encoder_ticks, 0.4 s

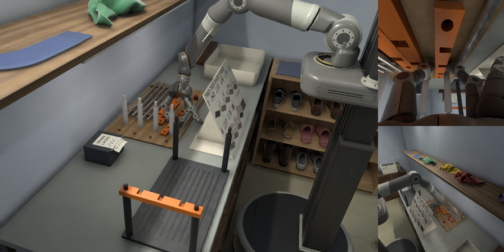R joints 2 72 -10 78 44 62 114, 666 60 34, 1 56 -83, -100 6 3, 24, tips 0 -26 176, 30 123 159, 0 22 178, -30 125 157. Torso joints 913. Base. Camera 262 1267 820, 22 -81 -54, -95 -30 5
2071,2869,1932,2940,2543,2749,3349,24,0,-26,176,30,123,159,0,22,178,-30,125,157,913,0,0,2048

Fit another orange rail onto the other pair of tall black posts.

2074,2860,1927,2941,2532,2762,3351,0,0,-15,172,30,110,168,0,7,172,-30,112,167,913,0,0,2048
